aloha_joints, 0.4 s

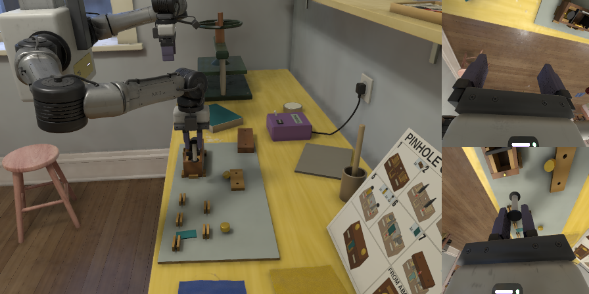R joints 83 68 -89 110 85 -86 -45, 472 -375 151, 0 0 -100, 100 -6 0, 23. L joints 99 17 -79 111 103 -99 97, 395 -10 322, 0 0 -100, 0 -100 0, 94. Torso joints 293. Base. Camera 507 -1302 607, 4 89 -46, 100 -6 -3
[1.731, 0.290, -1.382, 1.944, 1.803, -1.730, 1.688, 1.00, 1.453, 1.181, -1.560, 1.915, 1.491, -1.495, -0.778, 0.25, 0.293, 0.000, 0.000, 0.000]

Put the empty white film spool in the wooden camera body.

[1.734, 0.289, -1.379, 1.943, 1.806, -1.732, 1.688, 1.00, 1.455, 1.093, -1.610, 1.990, 1.464, -1.465, -0.612, 0.00, 0.292, 0.000, 0.000, 0.000]
